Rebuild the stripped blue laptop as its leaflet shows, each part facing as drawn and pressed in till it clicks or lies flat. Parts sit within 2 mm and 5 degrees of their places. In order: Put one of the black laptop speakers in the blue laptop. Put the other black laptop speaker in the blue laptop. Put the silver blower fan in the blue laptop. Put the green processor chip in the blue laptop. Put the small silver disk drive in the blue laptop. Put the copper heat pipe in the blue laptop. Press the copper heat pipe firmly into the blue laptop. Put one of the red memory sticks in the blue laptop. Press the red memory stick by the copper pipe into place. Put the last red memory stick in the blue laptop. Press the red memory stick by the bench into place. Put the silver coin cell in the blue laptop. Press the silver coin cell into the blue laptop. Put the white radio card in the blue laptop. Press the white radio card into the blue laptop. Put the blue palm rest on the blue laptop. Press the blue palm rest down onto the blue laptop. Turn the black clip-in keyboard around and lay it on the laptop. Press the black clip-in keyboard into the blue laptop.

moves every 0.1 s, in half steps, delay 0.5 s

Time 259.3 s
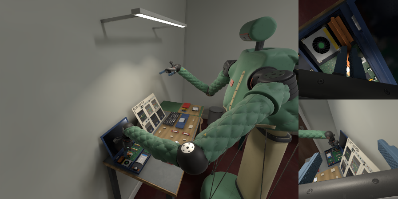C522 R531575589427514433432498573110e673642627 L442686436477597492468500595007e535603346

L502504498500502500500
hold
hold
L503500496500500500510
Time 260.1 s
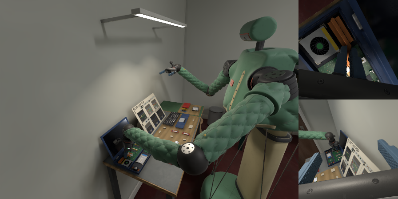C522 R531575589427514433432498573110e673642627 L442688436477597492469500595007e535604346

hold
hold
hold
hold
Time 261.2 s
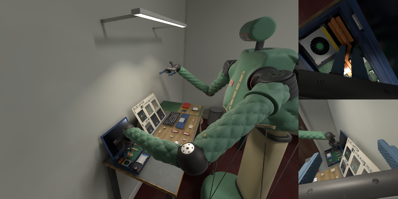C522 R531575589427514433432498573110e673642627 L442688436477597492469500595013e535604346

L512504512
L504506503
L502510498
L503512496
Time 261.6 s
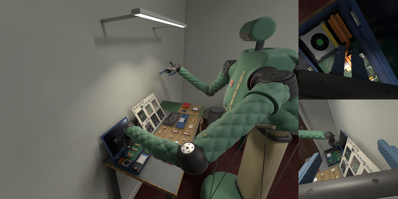C522 R531575589427514433432498573110e673642627 L444686438477597492469500595013e535603346

L503518496
L503524496
hold
hold
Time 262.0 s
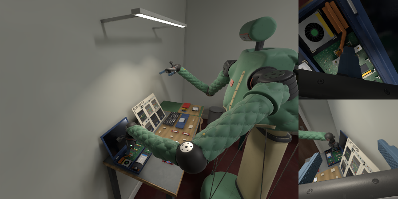C522 R531575589427514433432498573110e673642627 L446687441477597492469500595000e534604347

L503498496
L504472499500500498540
L513438506502502500540
L532418517504506503540
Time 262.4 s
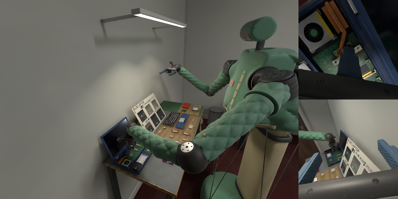C522 R532575589427514433432498573110e673642627 L446688441477597492469500595000e534604348

L560436533506512503523
L581466551508518503500
L587486556507520505500e505506495
L586490558509520505500e505508497
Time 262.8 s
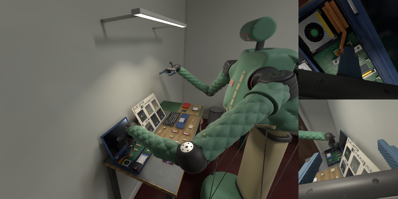C522 R531575589427514433432498573110e673642627 L446686441478597492469500595000e534604347

L586490558509520505500e504510501
L590492558507522505500
L588490558507520507500
L592492559505520507500
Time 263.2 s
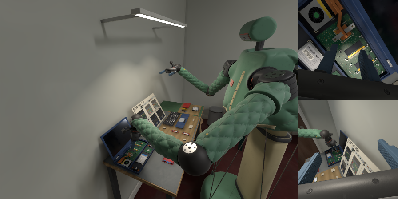C522 R532575589427514433432498573110e673642627 L458674449475597498477496597042e535600342

L591494556503520505500
L590496558501520504500
L590498558499520504500e488516539
L590500558497520504500e485516546
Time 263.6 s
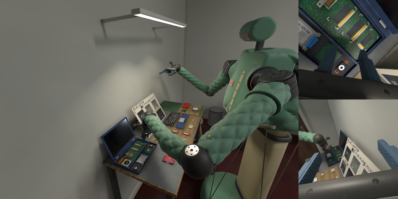C522 R531575589427514433432498573110e673642627 L476672462471595508493490599042e537601340

L586502558496518501500e482516552
L589506556496518501500e483518560
L589506556494518501500e482518566
L589506556492518501500e483520572
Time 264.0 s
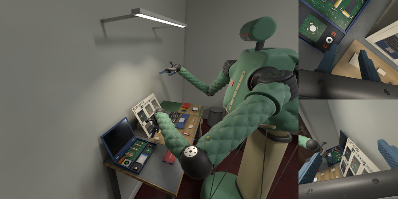C522 R531575589427514433432498573110e673642627 L495671475468594515508487599042e537606343

L590508558492518501500e484522580
L587508556492516501500e486520581
L581512551492516501500
L574516546494516501500
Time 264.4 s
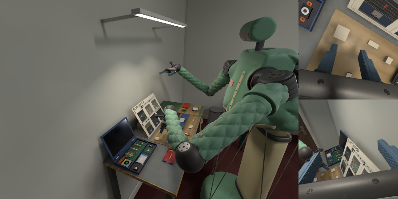C522 R531575589427514433432498573110e673642627 L515672488468593516522491597042e533609353

L550530530496510499500
L521536511
L506524501500502500500
L503506496
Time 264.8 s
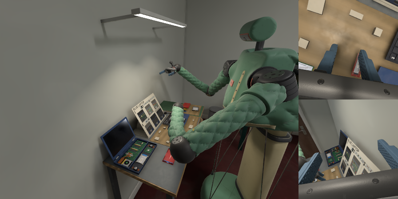C522 R531575589427514433432498573110e673642627 L533674501470594514535497594042e530613369

hold
hold
L500506498
L500514498500498500500
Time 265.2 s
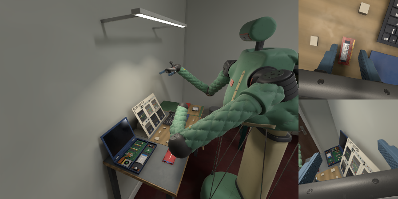C522 R531575589427514433432498573110e673641627 L544680508471595513542500591042e530618378

L500522498
L502524498
L502520498e501506504
L500514498
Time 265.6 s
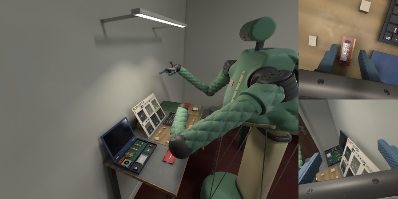C522 R531575589427514433432498573110e673641627 L544682508470595514542500591042e531618379

L500508498
L502504498
L502500498
hold
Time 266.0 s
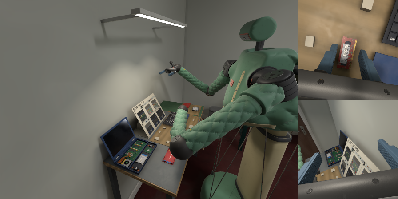C522 R531575589427514433432498573110e673641627 L544686508471595513542500591042e532621379

L502498498500500500481
hold
hold
hold
